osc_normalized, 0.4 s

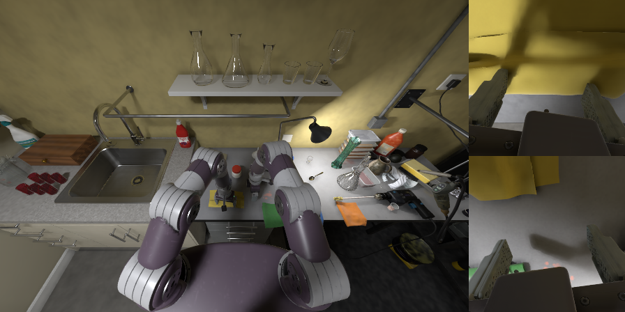R 488 -114 850, 0 0 -100, 100 0 0, 94. L 426 48 831, 1 0 -100, -19 -98 0, 92. Base. Head 0 48. Camera 22 -1 1694, 67 0 -74, 0 -100 0

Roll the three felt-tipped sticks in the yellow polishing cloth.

[0.000, 0.000, 0.000, 0.000, 0.000, 0.000, -0.99, 0.021, 0.000, 0.059, 0.000, 0.000, 0.000, -0.95, 0.000, 0.000, 0.000, 0.000, 0.000]
